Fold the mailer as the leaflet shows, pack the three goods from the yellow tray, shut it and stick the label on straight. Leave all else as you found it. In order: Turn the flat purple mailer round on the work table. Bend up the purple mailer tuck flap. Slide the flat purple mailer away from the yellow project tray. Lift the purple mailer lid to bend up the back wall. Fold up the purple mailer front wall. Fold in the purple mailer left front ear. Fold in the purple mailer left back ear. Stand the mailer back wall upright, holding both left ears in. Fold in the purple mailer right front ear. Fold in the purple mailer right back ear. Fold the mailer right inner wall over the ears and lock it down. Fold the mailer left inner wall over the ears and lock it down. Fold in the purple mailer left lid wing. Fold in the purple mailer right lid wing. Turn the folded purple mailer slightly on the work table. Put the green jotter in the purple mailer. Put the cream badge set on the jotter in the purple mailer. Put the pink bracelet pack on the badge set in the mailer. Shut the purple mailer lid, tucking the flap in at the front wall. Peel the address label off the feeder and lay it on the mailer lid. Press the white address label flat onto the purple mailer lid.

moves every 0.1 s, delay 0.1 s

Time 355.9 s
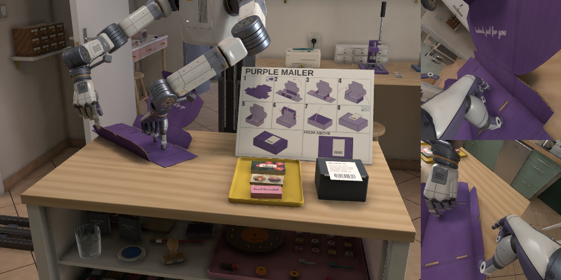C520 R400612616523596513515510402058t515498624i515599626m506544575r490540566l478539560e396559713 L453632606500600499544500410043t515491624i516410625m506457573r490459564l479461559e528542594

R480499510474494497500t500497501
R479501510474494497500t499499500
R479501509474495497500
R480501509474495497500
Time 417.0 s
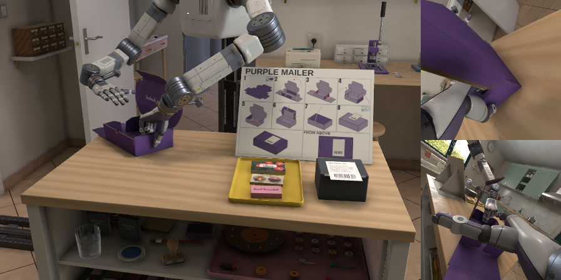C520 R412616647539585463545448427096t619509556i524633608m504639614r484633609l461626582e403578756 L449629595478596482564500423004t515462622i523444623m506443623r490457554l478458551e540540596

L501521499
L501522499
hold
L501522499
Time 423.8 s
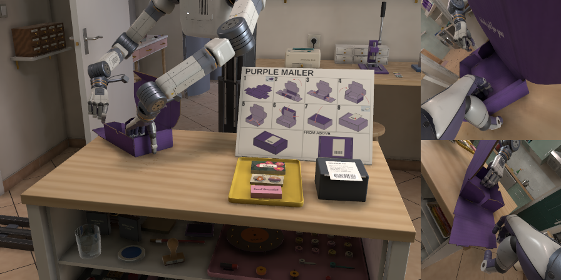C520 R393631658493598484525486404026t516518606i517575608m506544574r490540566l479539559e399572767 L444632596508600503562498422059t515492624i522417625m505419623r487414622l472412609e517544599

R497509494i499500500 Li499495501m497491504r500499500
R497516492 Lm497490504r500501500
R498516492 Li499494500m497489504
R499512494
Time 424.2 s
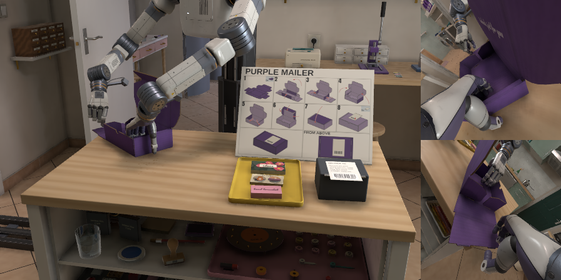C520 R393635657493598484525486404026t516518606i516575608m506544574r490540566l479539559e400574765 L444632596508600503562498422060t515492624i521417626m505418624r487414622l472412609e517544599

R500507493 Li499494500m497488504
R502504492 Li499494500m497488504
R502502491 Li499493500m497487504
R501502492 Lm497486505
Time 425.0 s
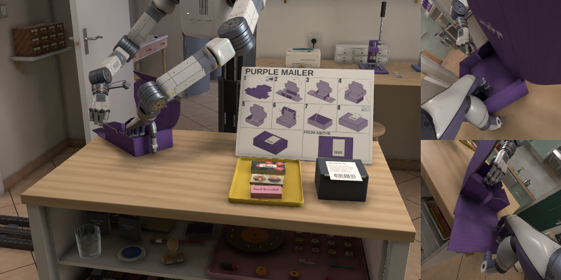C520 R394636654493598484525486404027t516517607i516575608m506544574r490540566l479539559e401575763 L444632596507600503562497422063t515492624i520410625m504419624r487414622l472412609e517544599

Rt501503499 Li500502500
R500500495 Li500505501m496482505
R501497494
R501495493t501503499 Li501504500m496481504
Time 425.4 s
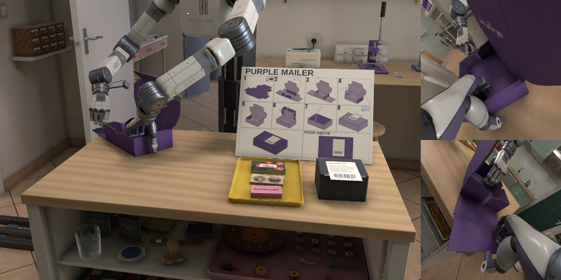C520 R395635654493598484525486404027t516517607i516575608m506544574r490540566l479539559e400575763 L444632596507600502562497422062t515492624i520411625m504419624r487414622l472412609e517544599

R500496493t501504498 Li501505500m496480504
R501495493
R501494493t502504498 Li500505501m496479504
R501493493t502504498
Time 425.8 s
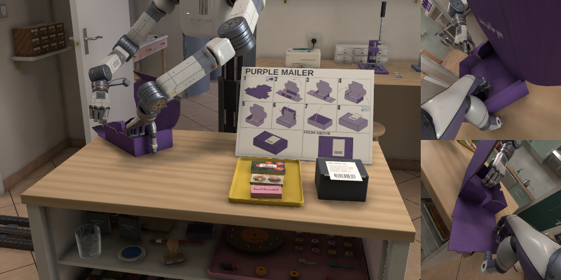C520 R395632654493598484525486404026t515518607i516575608m506544574r490540566l479539559e400574763 L444632596508600502562497422061t515492624i521413625m504419624r487414622l472412609e517544599

R501494492 Lm496478503
R501494492 Li500505500
R501494492 Lm496478503
Li500506500m495478503
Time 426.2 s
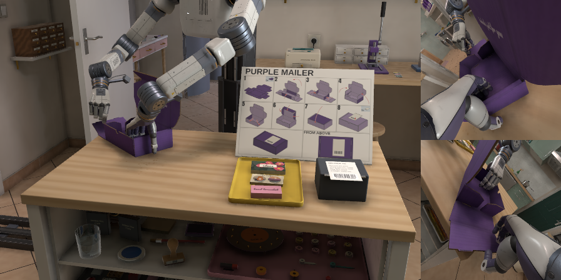C520 R395629653493598484525486404025t516519606i516575608m506544574r490540566l479539559e399574763 L444632596508600503562497422062t515492624i521412625m504418624r487414622l472412609e517544599

Li500507500m495477503
hold
hold
R499507495t501501500 Lm496476503
R498512497 Li499506500
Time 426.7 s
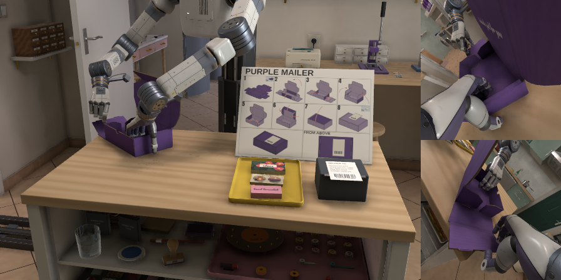C520 R395629653493598484525486404025t517520606i516575608m506544574r490540566l479539559e399574763 L445632596508600502562497422061t515492624i521414625m504418624r487414622l472412609e517544599

R496514500 Lm496476502
R494513503
R493512504 Lm496476502
R493510504 Lm496476502
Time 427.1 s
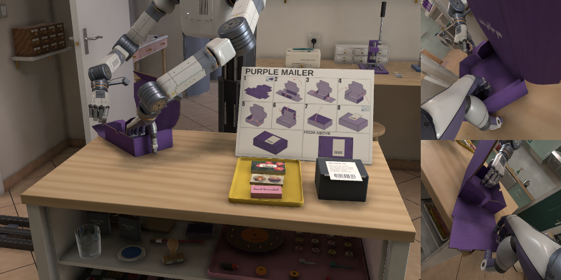C520 R394633655493598484525486404024t517520606i516575608m506544574r490540566l479539559e400574764 L445632596508600503562497422061t515492624i521414625m504417624r487414622l472412609e517543599

R494509501t500499500
R497509497t499498500
R501507493
R502505491
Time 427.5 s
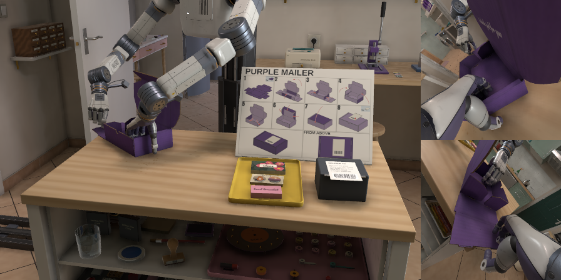C520 R394636656493598484525486404025t516519606i516575608m506544574r490540566l479539559e400575764 L445632596508600503562497422062t515492624i521414625m504417623r487414622l472412609e517544599

R502503491
R501503492t501500500
Li499507500
R500502495t502501500
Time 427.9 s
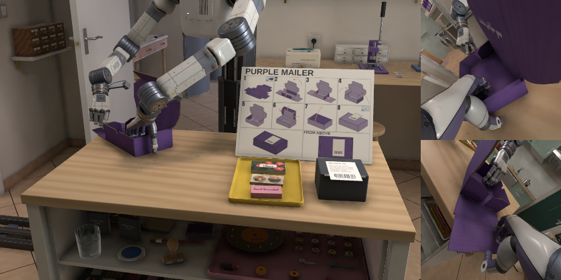C520 R394636654493598484525486404027t516517606i516575608m506544574r490540566l479539559e401575762 L444632596508600503562497422062t515492624i521415625m503415623r487414622l472412609e517544599

Lm497479503
Rt502502500 Lm498481503
R500502495t501502500 Lm498485503
R501499494t501503499 Li500502500m498489503
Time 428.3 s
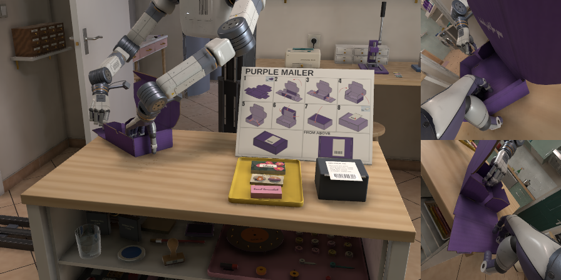C520 R394636654493598484525486404027t516517607i516575608m506544574r490540566l479539559e401575762 L444632596507600503562498422065t515492624i520419625m503406623r487414622l472412609e517544599

R501495494 Li500501500m498493504
R501491494 Li500500501m498495505
R502487493 Li500499501m498496505
R503481491t502504498 Li500497500m498498505
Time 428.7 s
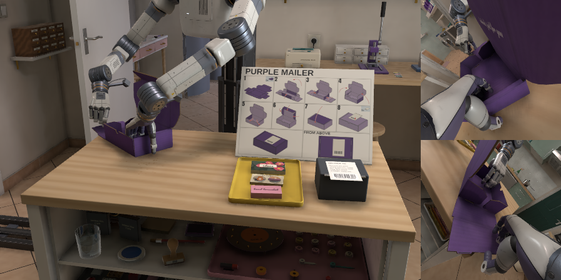C520 R395632654493598484525486404027t515517607i516575608m506544574r490540566l479539559e400574763 L444631596506600503562498422064t515492624i521419626m504407624r487414622l472412609e517544599

R504476489e493493497 Li500497500m498499505
R507472486501498497500t502504498 Li500497500m498500505
R509472484501495495500 Li500498500m499501505
R507482487501496496500t502502499 Lm499502504
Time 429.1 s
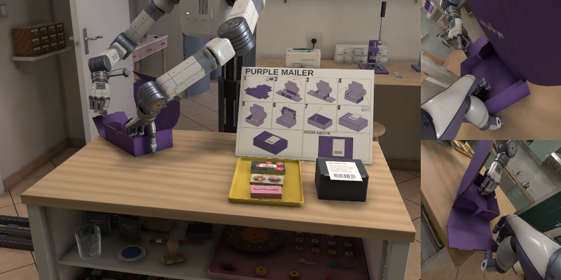C520 R397622651495599484527486405025t516520606i516575608m506544574r490540566l479539559e397572762 L444631596506600503562499422065t515492624i521416626m504408625r487414622l472412609e517544599

Lm499502504
Rt501500500 Lm498503504
Lm498504504
R501500494501499499500 Lm498505504
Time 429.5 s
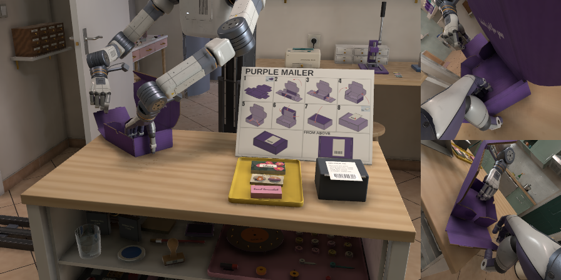C520 R399618650498599485529486405024t516520606i516575608m506544574r490540566l479539559e396571759 L443631596506600503562499422065t515492624i521415626m504409626r487414622l472412609e517544599

R507489486501497497500t501499501 Lm498506504
R514478477502494494500 Lm498506504
R520476471503493493500t501499501 Lm498507503
R522480467503493494500 L507522495
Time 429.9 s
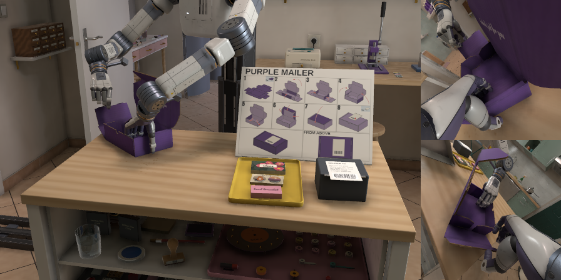C520 R403612645504599486533486407025t516519606i516575608m506544574r490540566l479539559e395569755 L443631597506600503562499422064t515492624i521415626m504411626r487414622l472412609e517544599

R523486465502493495500t501499500 Lm498507503
R523491465502495495500 Lm499508503
R519497469501497497500
R514501476 Lm499509503
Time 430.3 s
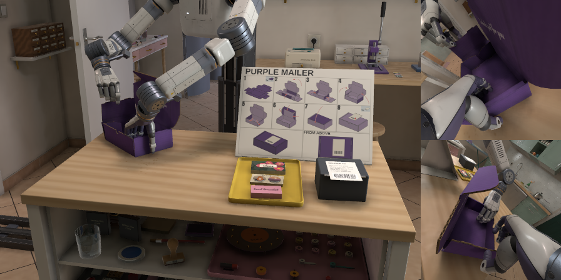C520 R414605632512599490540486410026t517518607i516575608m506544574r490540566l479539559e396568740 L443631597506600503562499421064t515492624i521415626m504412625r487414622l472412609e517544599

R507503484
R501503492
R491504507 Lm499510502
R480505521t499501500
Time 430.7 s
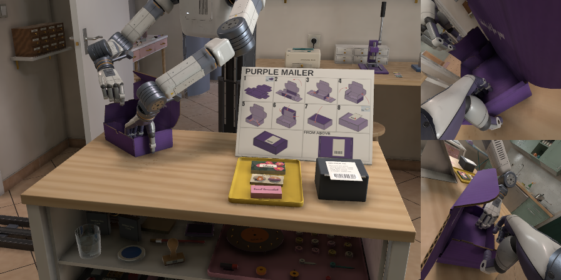C520 R416605629512599490541486410026t517518607i516575608m506544574r490540566l479539559e397568735 L443631597506600503562499421064t515492624i521415626m504412625r487414622l472412609e517544599

R472504532 Lm499511502
R468501537
R467500539 Lm499511503
R467500539
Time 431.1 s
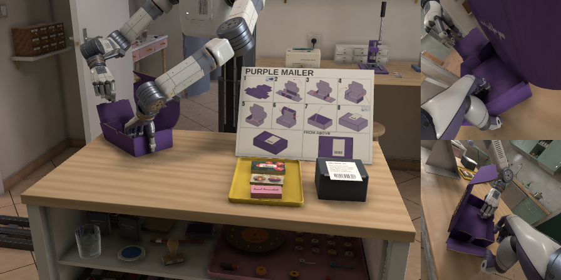C520 R405605643512599489541486410026t516519607i516575608m506544574r490540566l479539559e394568747 L443631597506600503562499421063t515492624i521415626m504413625r487414622l472412609e517544599

R471501534
R474501529 Lm499511503
R484502516
hold
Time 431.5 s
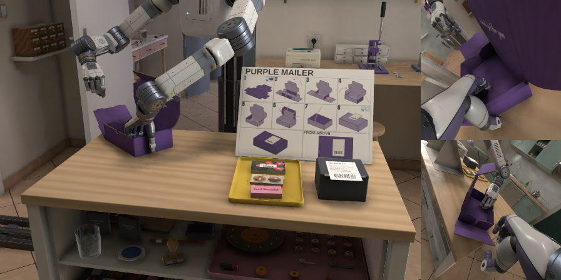C520 R394605658512599489541486410025t516519607i516575608m506544574r490540566l479539559e390564761 L443631597506600503562499421063t515492624i521415626m504413625r487414622l472412609e517544599

Lm499512503
hold
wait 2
R498503496
R497504494
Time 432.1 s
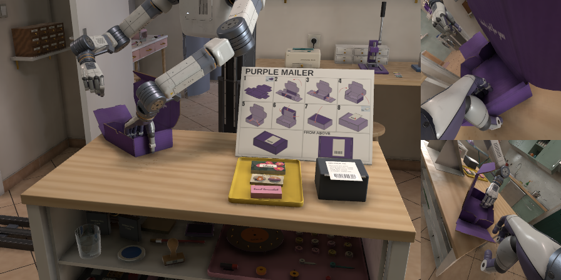C520 R393605659512599490541486410025t516519607i516575608m506544574r490540566l479539559e390564763 L443631597506600503562499421063t515492624i521415626m504413625r487414622l472412609e517544599

R497504493 Lm499512502
hold
hold
hold
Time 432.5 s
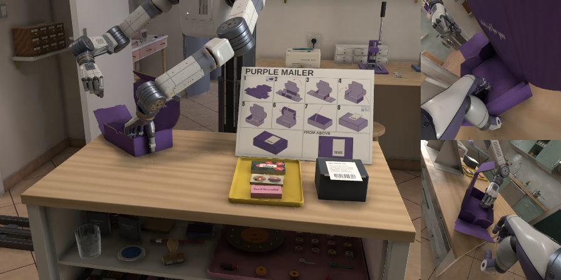C520 R393605658512599490541486410026t516519607i516575608m506544574r490540566l479539559e390564762 L443631597506600503562499421063t515492624i521415626m504414625r487414622l472412609e517544599

Rt500499502i500502503m500500502
Rt501494510i501509512m499502516 Lm499513502
Rt501483516i503520517m498518538
Rt498475514i506525512m499549546
Rt498477506i505519503m501558532
Rt499486500i505508499m502539511
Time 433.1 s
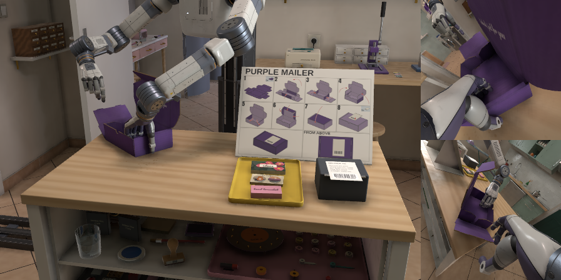C520 R393605658512599490541486410062t517502623i519597625m504561613r490540566l479539559e390564762 L443631597506600503562499421063t515492624i521415626m504414625r487414622l472412609e517544599

Rt500494499i503503500m502520501 Lm500513502
hold
Rm500505500
hold
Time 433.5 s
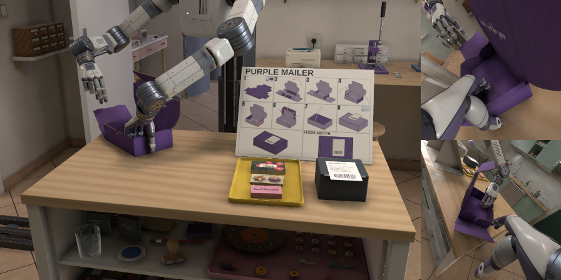C520 R393605658512599490541486410096t515488623i524606624m507605625r490540566l479539559e390564762 L443631597506600503562499421063t515492624i521415626m504414625r487414622l472412609e517544599

hold
Lm499513502
hold
hold
hold
hold
hold
hold
hold
hold
Lm499514502
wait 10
R497504503503496501500t500506501i500496501m500496500
R495506511505491503500t500517501i500484501m500488500
R494506515506489504500m500488500
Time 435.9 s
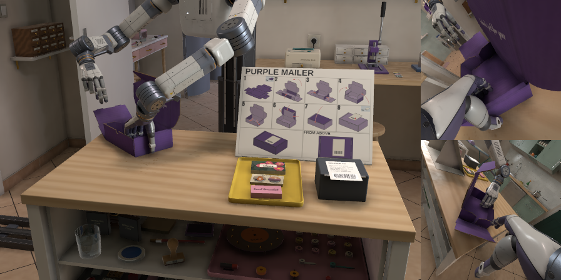C520 R393606659511599491543487411096t515489623i524605624m506606625r490540566l479539559e390564762 L443631597506600503562499421063t515492624i521415626m504414625r487414622l472412609e517544599

R495506516506489504500t499513500i500488500m500488500
R495506515506490504500t499514500i500488500m500488500 Lm500514501
R496508512505490504500t500515500i500488500m500488500
R502516499t500508500i500488500m500488500
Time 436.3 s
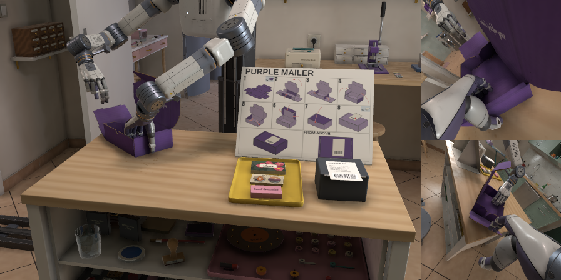C520 R391608667505600500557497418064t515508624i524586625m506590625r490540566l479539559e388561763 L443631597506600503562499421063t515492624i521415626m504414625r487414622l472412609e517544599

R511521484502498500500t500504500i500495500m500488500
R518511471t500502500i500495500m500495500
R521495465m500495500 Lm499513502
R521490466t500499500i500499500m500499500
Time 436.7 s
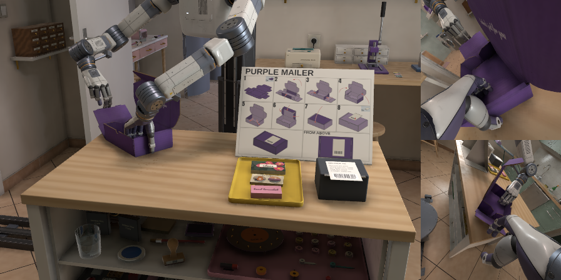C520 R394613664504600503561500421042t515518624i524575625m506575625r490540566l479539559e389563758 L442631598506600503562499421062t515492624i521415626m504415625r487414622l472412609e517544599

R520493469t500505500i500498500m500500501r500500499
R519495470t500502500i500504501m500504502r500501500e501500477 Li501498500m500507503
R518498471i500506501m500506502r500500501 Lt501496500m500504503
R517500473500500500500i501508501m500508503r500500501 Li501499500m500496504
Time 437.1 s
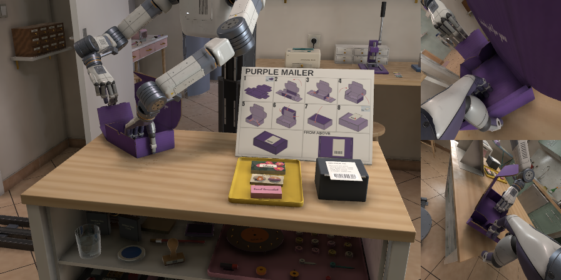C520 R403607652503600502561500421032t515521624i523568625m506567623r490540566l479539559e390563748 L443632596507600502562498422059t515494624i521415625m504427624r487414622l472412609e517544599

R516501475499500499500m500507502 Lt500497500m500492504
R514503477498500498500i501504500 Lt500497500m500489504
R512505478497500497500i500501500m501504501 Lm499487504
R512510478494500495500i500498500 Lm499484504
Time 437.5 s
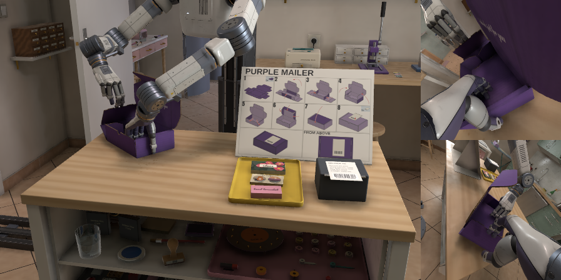C520 R412606642505600500561497421040t515521624i524576625m506575626r490540567l479539559e393565739 L444632596507600502563497422057t515493624i521413625m504429624r487414622l473412609e517543599

R513515477492500493500 Lt500497501m499480504
R511521481492500493500m500499500 Li500502501m499478504
R507524485493500495500 Lm499476504
R503524490496500497500m500499500 Li500504501m499474503
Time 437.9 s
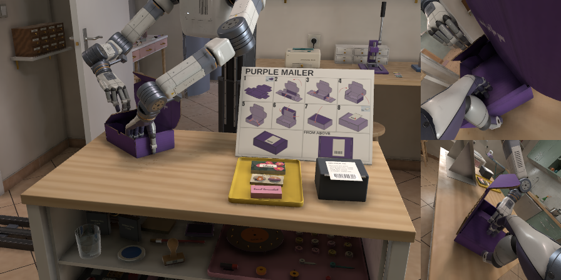C520 R418612634514598489561483422039t515520624i524574625m507575626r490540567l479539559e399571736 L444632595507600502563497422057t515491625i521411625m504426624r487414622l473412609e517543599

R500523494 Li500506501m499472503
R498521495504501504500m499500500 Lt500501499i500507500m499471502
R498518496507501510500 Lt500502499i500508500m499470502l499501500
R498515496507501512500 Li500508500m500470501
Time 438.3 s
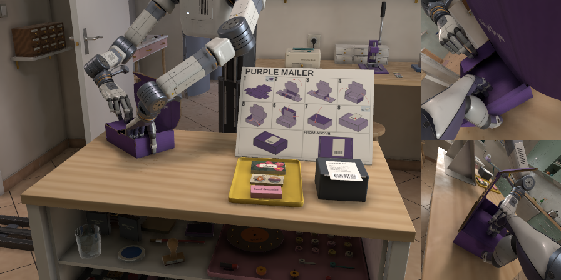C520 R419619633514598488560482422038t515520624i524573625m507574625r490540567l479539559e401572735 L444632595507600502563497422059t515490625i521411625m504422624r487414622l473412609e517543599

R498513497505500512500 Li500509500m500471501
R498513498505500512500m500499500 Lm500472501
R499513498506500512500 Li500509501m500476502l499500501
R499513498506500512500i499499500m500498500 Lm500480502l499499500
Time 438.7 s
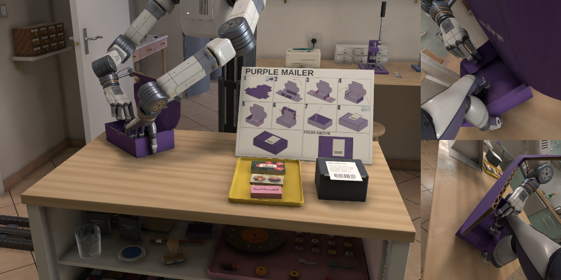C520 R419624632493600496562501421039t515520624i524574625m506574625r490540567l479539559e401571731 L444632595507600502563498422065t515492624i521414625m504410623r487414622l473413609e517543599

R498511498506500512500 Lm500483503
R498507498504500508500i499498500m501498500 Lm500487503
Lt500499500i499504500m500491502
Ri500498500 Lt500494501i499502500m500502502l500497499
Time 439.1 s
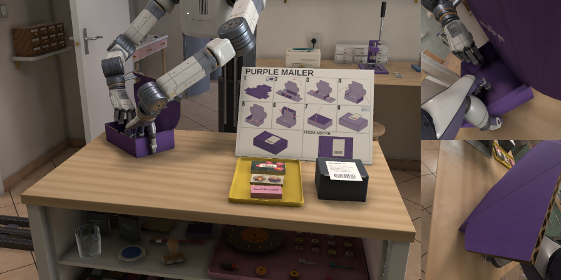C520 R419626632480598501561514422038t515520624i523574625m506573625r490540567l479539559e402570729 L444632595506600503563498422066t515492624i522417626m504404624r487414622l473415610e517544599

Lt500490500i499503500m500506502
R497504499501499501500t500505500i500499500 Lt501487500m500508502r500503500l499499499
R496507501502499505500 Lt501487499i500503500l499499499
R496510504503498508500t500505500 Lr500502500l499499499
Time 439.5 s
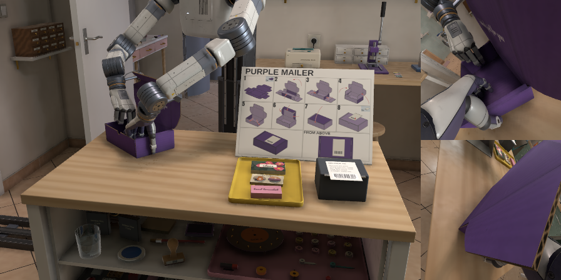C520 R418627633478598502561515422035t515523624i523574626m507573625r490540567l479539559e402570729 L444632596506600503563499422065t515490625i521418626m504404624r488415622l473416611e517544599

R496510504501498508500t500504500 Lt501488499l499498498
R495508504499499506500t500504500i500499500m500499500 Lt500489499
R494508505499499504500t500504500m500499500 Lt500491500i500502500m500507502
R494508505499499503500t500504500i500499500m500499500 Lt500493500
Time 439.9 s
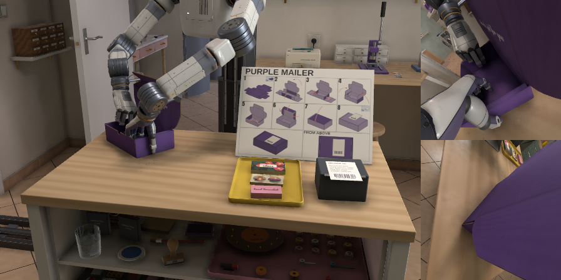C520 R418628634469595500561520423033t515527624i523576626m507575626r490540567l479539559e402570730 L444632596506600503563499422065t515489624i521417625m504403623r488417622l473417610e517544599

R493508504t500504500i500499500 Lt501494500i500501500
R493508504500500500500i501499500m500498500 Lm500507502
R493507504499501498500t500503500i501499499m500498499
R493507504497501496500t500503500i500499500m500498499
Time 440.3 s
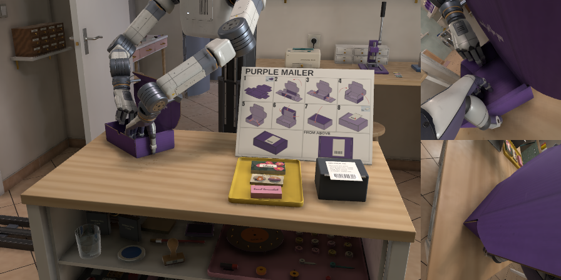C520 R417628635467594496561518423032t515532624i523580626m507578626r490540567l479539559e401571732 L444632596506600503563499422065t515490625i521417625m504403623r488417622l473415609e517544599

R494506503496500496500t500503500i500499500m500498499
R494505503496500496500t500503500i500499500m500499500
R494505502496500495500t500503500i501500500
R494505502496500495500i500500499m500499500
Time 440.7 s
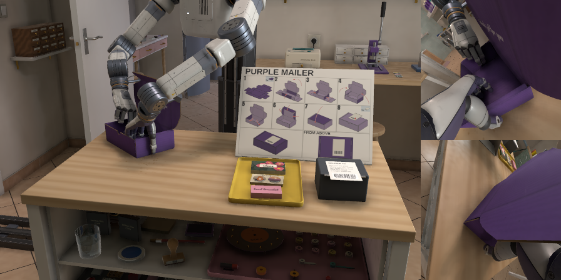C520 R417628635472595490562510422031t515535624i524582626m507580626r490540566l479539559e400572737 L444632596506600503563499422065t515490625i521417625m504403623r488417622l473415609e517544599

R495504501496501495500t499503500i500500499
R495504501496501494500i500499500
Rt500503500
Rt500503500
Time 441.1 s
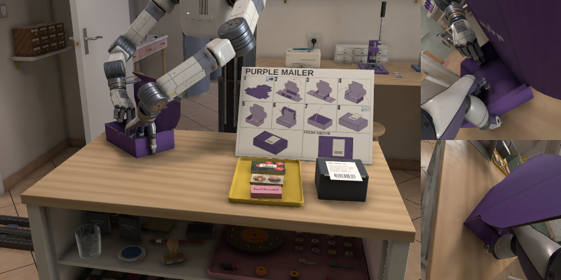C520 R416628636480596483562499422029t515539624i524584625m507582626r490541566l479539559e400573741 L444632596506600503563498422065t515490625i521417625m504403623r488417622l473415609e517544599

Rt500503500i500499500m499498499
hold
Rt501507497i499494500m500493498r500500499
R496504499501500499500t502513494i499491500m500490498r500500498l500500498
